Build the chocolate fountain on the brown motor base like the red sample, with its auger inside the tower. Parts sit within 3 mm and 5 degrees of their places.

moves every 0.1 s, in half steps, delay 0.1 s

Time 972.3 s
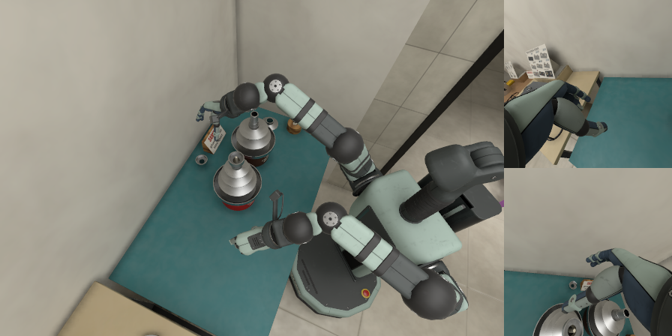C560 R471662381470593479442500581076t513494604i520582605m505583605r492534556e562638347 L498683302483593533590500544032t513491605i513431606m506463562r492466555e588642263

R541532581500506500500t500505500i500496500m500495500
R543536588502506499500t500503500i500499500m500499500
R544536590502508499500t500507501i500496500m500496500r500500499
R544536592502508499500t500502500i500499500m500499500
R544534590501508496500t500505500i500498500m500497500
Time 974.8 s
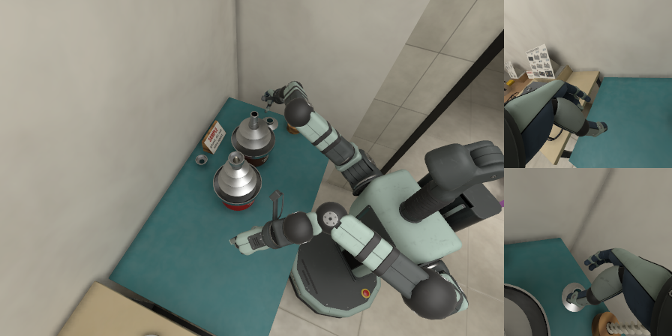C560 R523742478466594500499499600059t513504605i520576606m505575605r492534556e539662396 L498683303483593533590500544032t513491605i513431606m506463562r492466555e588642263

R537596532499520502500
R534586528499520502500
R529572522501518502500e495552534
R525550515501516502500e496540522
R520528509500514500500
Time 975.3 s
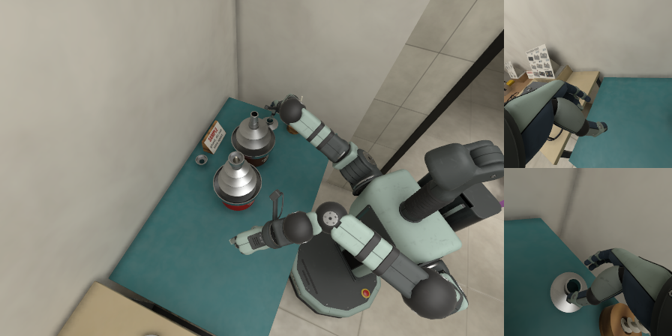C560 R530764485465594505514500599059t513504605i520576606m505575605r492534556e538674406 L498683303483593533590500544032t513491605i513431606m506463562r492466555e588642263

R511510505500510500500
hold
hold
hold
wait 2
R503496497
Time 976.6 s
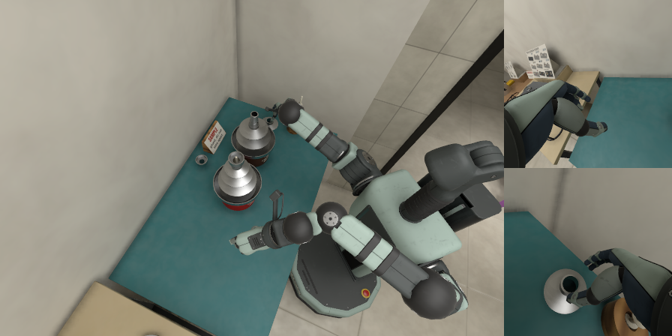C560 R531770487466594507521500598059t513504605i520576606m505575605r492534556e538678408 L498683302483593533590500544032t513491605i513431606m506463562r492466555e588642263

R494542500t500501500i500499500m500498500
R500536500t500499500i500501500m500499500
R500524500t500504500i500498500m500497500r500500499
R502512499t500500499i500499500m500499500r500500499
Rt500499500i500501500r501500500
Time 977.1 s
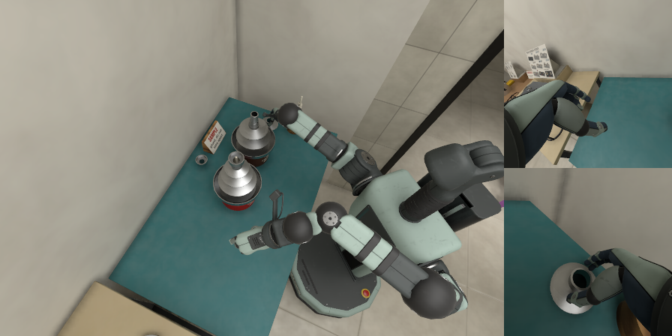C560 R530779487466594507521500598057t513505605i520575606m505573605r492534555e538684411 L498683303483593533590500544032t513491605i513431606m506463562r492466555e588642263

R502498499t500505500i500497500m500497500r500500499
Rt500502500i500499500m500499500r500500501
Rt500505500i500496500m500495500
Rt500504500i500496500m500495500
Rt500505500
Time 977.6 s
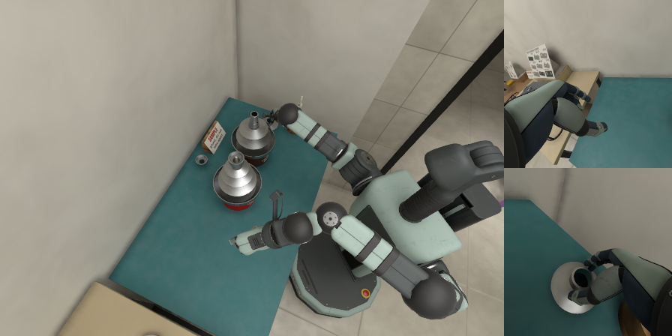C560 R530779487466594507521500598051t513508605i520573606m505570605r492534556e538684411 L498683303483593533590500544032t513491605i513431606m506463562r492466555e588642263

Ri500496500m500495500
Rt500504500i500496500m500495500
Rt500504500i500496500m500495500
Rt500499500i500495500m500495500
Ri500495500m500495500
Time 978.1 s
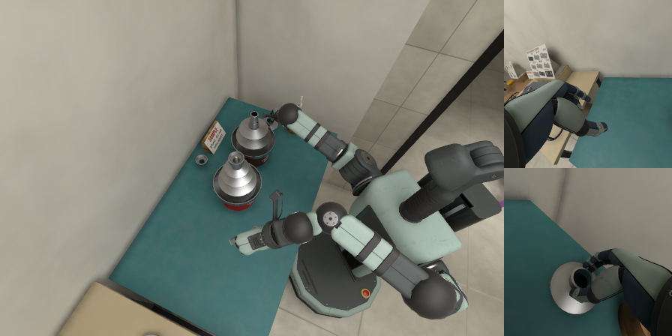C560 R530779487466594508521500598041t513512605i520566606m505564605r492534556e538684411 L498683302483593533590500544032t513491605i513431606m506463562r492466555e588642263

Ri500494500m500494500
Ri500494500m500494500
Ri500494500m500494500
Ri500494500m500494500
Ri500499500m500494500
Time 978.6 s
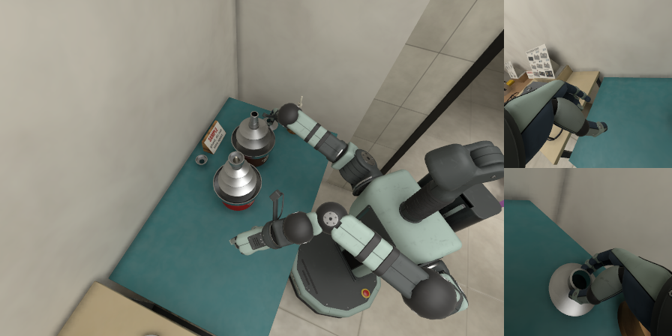C560 R530779487466594508521500598038t513509605i520559606m505560606r492534556e538684411 L498683302483593533590500544032t513491605i513431606m506463562r492466555e588642263

Rt500502500m500493500
Rm500493499
Rm500492499
Rt500502500m500494499
Rt500508500i500496499m499495498r500500499
Rt500514499i499493498m499493497r500500497
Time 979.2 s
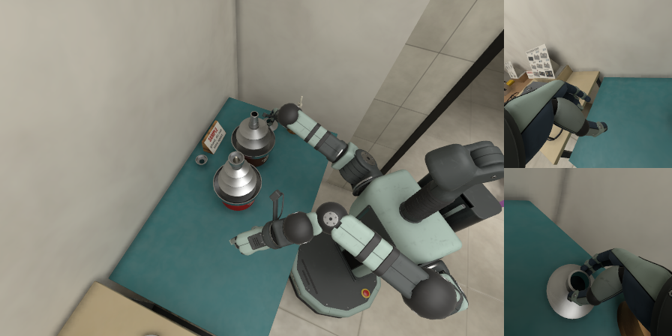C560 R530778487466594508521499598038t513506605i520558606m506556607r492534556e538684411 L498683302483593533590500544032t513491605i513431606m506463562r492466555e588642263

R501500496t500519498i499492498m499491496
R501486498t501518498
R502470499i499493498r500500498
R502462499r500500498
R502464499r500500498
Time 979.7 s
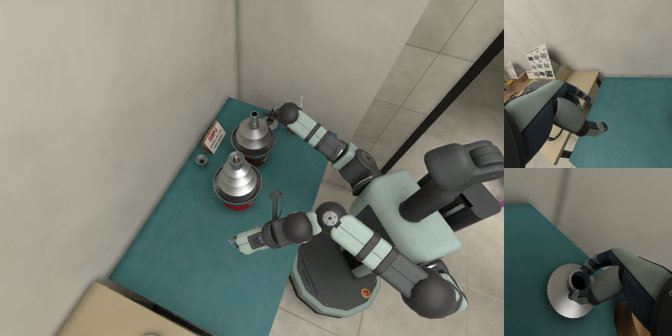C560 R530775487466594507521500598035t513508605i520556605m505555606r492534552e538682410 L498683303483593533590500544032t513491605i513431606m506463562r492466555e588642263

R502478499t501514499i500494499r500500498
Rr500500498
R502498501m500492498r500500498
Rt500512499i499495499m500494498r500501498
R502494499500498500500
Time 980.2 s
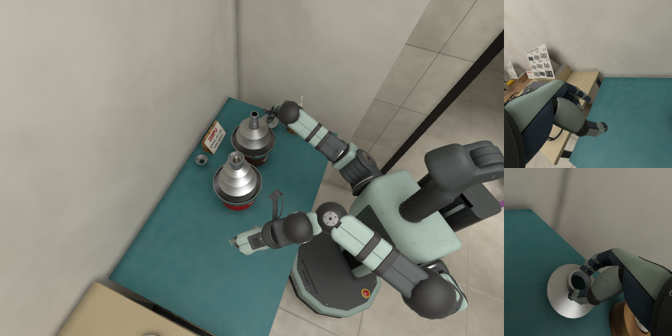C560 R530772487466594507521500598035t513508605i520556605m506555606r492534549e538679408 L498683303483593533590500544032t513491605i513431606m506463562r492466555e588642263

R501478496500494500500
R498458491500488500500t500511499r500501499
R493436480500480500500
R487420470502472501500
R487408463502470501500r500501499
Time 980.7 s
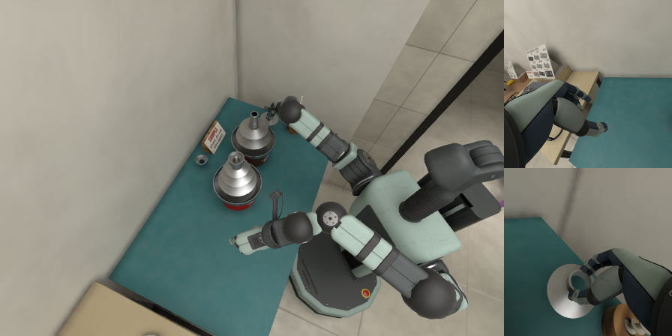C560 R528762484465594504510500600035t513508605i520556605m506555606r492536548e538674405 L498683303483593533590500544032t513491605i513431606m506463562r492466555e588642263

R489402462500472500500t501513499e508448463
R491398463500476500500t501515498i499494498m499493497
R491398463500478500500t501516498i499493498m499492497
R491400463500478500500t501518498i499492498
R491400463500480500500m500491497
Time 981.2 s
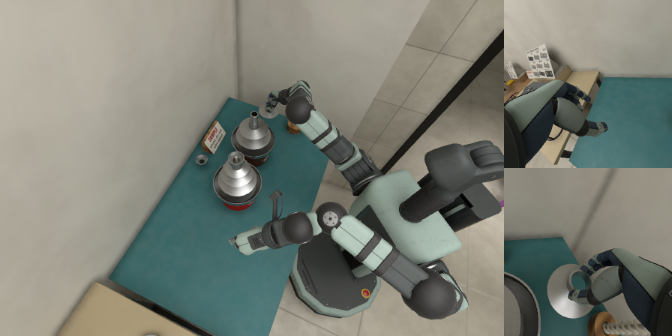C560 R525733473466594496485499599035t513508604i520556605m505555606r492536547e542656392 L498683302483593533590500544032t513491605i513431606m506463562r492466555e588642263

R490398460500482500500
R488400458500484500500t501517498m500492497e523458452
R486400453500484500500t501516498i499493498e522464450
R482406450500484500500t501515499
R476412442500486500500t501514499i499494498m500493498
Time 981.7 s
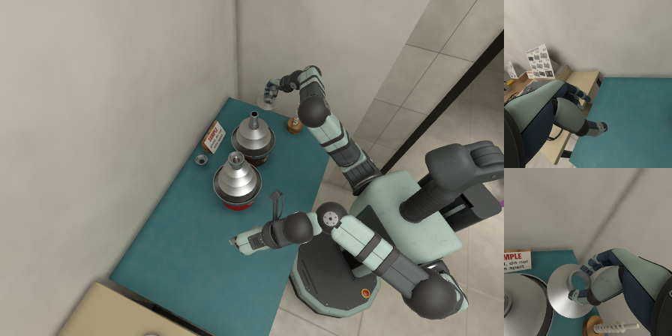C560 R521708461467594491470498595035t513508604i520556605m505555606r492536547e549644379 L498683303483593533590500544032t513491605i513431606m506463562r492466555e588642263

R471426437500486500500t500510500i499496499m500495499
R461452430500488500500
R453478426500488500500t500511499m500495498
R457506437500490500500i499495499
R467520454500492500500e480518468
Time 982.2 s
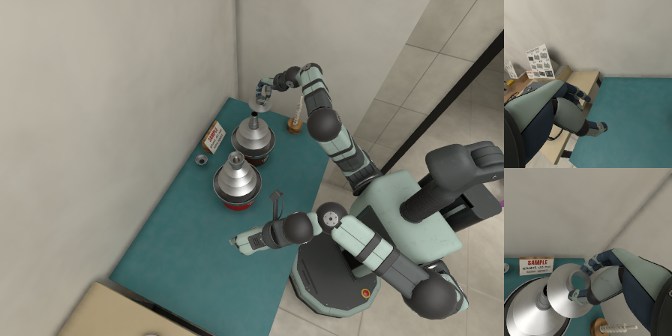C560 R510698444468594488459498591035t513508605i520556605m506555606r492536547e551642364 L498683302483593533590500544032t513491605i513431606m506463562r492466555e588642263

R479516472500494500500m499494498
R486508482500494500500t501512499
R494500490
hold
hold
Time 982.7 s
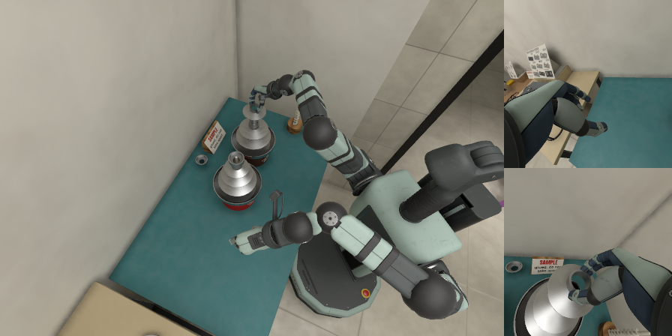C560 R506700439469594487456498590035t513508604i519556606m505555606r492536547e549644361 L498683303483593533590500544032t513491605i513431606m506463562r492466555e588642263

hold
R504514499
R504530499
R504530499
R502522499
R503520497
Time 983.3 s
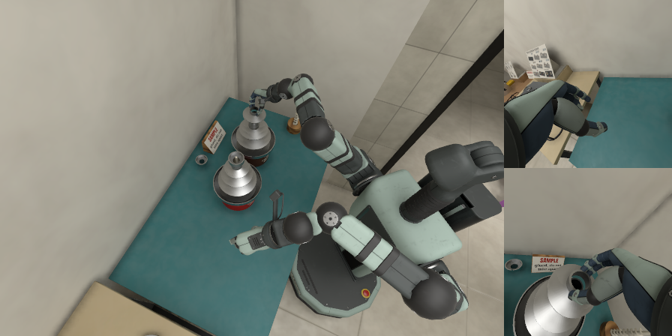C560 R506706439469594487456498590035t513508604i519556606m505555606r492536547e547646361 L498683303483593533590500544032t513491605i513431606m506463562r492466555e588642263

R505522497
R504534499t500511499i500494498
R502540499
R502534499
R502522499t500512499
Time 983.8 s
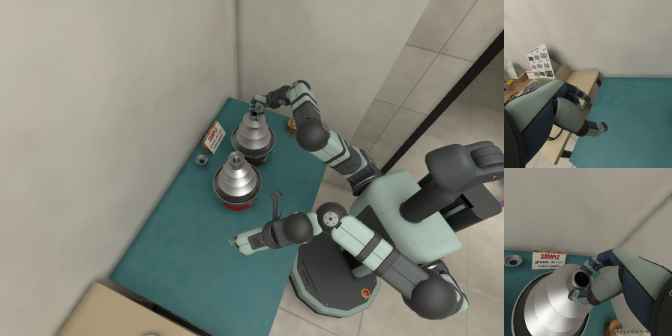C560 R506713439469594487456498590035t513508604i520556605m505555606r492536547e544648362 L498683302483593533590500544032t513491605i513431606m506463562r492466555e588642263

R502508499t500514499m500494498
R504502499i499494499
Rt500517498i499493498m500493497
Rm500492497
Rt500514499i499494498m500494498
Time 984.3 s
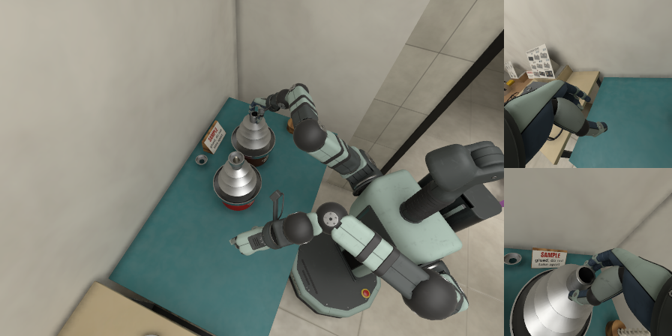C560 R506716439469594487456498590035t513508604i520555605m505555606r492536547e543649363 L498683302483593533590500544032t513491605i513431606m506463562r492466555e588642263

Rt500504500i500498500m500498500
R502500499t500499500i500501500m500501500
hold
Rt500499500i500501500m500501500
Ri500501500m500501500
Rt500497500i500503500m500504500
Rt500494500i500509500m499510500r500499502
Rt500493500i500514500m499518499r500498505
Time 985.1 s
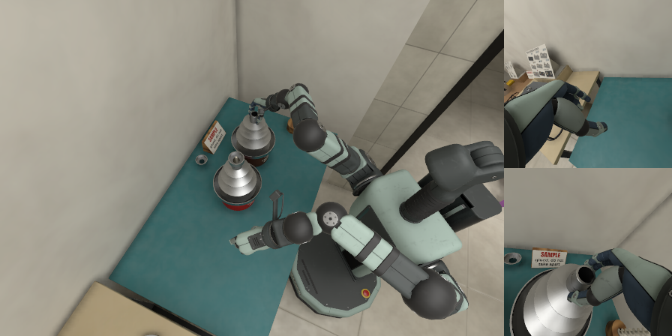C560 R506717439469594487456498590041t513505604i521559605m506558606r492536547e543649363 L498683303483593533590500544032t513491605i513431606m506463562r492466555e588642263

Rt500492500i499516500m500517499r500498506
Rt500494500i499513500m500513499r500498505
Rt500497500r500499504
R502494499t500501500m500502500
R506478500r500500502e503498497
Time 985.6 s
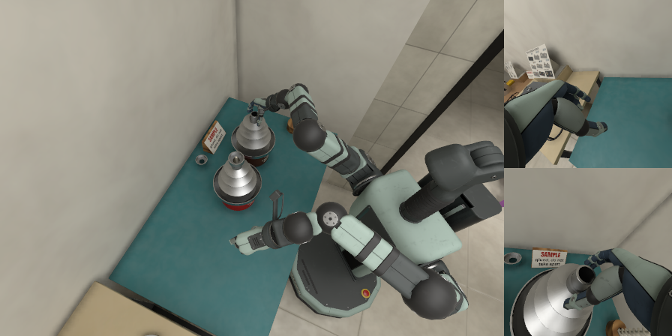C560 R506717439469594487456498590069t513495604i520577606m505577605r492533553e543649363 L498683303483593533590500544032t513491605i513431606m506463562r492466555e588642263

R512460503t500503500e511490497
R515454506e515486498
R521458508502500499500i500499500m500498500
R535478517505502495500t500504500i500496500m500495500
R550496530506502493500t500507500i500492500m500491500
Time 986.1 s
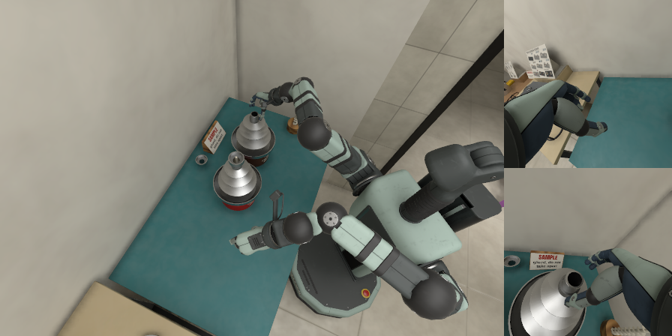C560 R509708441469594487456498590066t513499605i520578606m505577605r492533555e546646362 L498683302483593533590500544032t513491605i513431606m506463562r492466555e588642263

R571510544509502490500t500510500i500490500m500489500
R585516554511504489500t500511500i500489500m500489500
R592516559511504489500t500511500i500489500m500489500e498500547
R592516559511504489500t500511500i500495500m500495500
R591516561514502487500t500509500i500495500m500496500
